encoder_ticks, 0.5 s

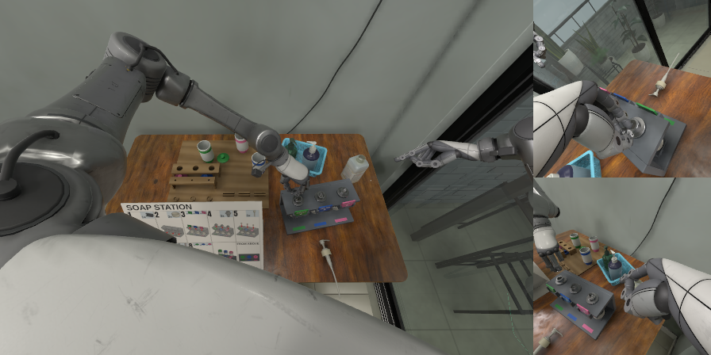R joints 35 44 -21 85 93 -84 -9, 619 -263 299, -47 33 -82, 68 73 -10, 0, tips 27 85 103, 30 114 134, 5 43 70, -11 40 63. L joints 69 48 -107 95 -67 17 127, 485 75 186, 1 1 -100, -7 100 1, 7, tips 17 -39 134, 26 -62 135, 6 -62 135, -12 -46 60. Torso joints 913. Base. Head 22 58. Camera 121 25 847, 49 20 -85, 37 -93 0
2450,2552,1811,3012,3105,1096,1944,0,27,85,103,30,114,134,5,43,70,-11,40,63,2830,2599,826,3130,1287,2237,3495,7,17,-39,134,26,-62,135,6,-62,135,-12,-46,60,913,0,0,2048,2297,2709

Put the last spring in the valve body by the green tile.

2449,2552,1811,3013,3105,1096,1945,0,27,86,102,31,118,132,6,43,70,-11,40,64,2815,2549,851,3096,1303,2275,3439,0,14,-51,130,24,-55,133,6,-57,133,-12,-46,60,913,0,0,2048,2296,2709
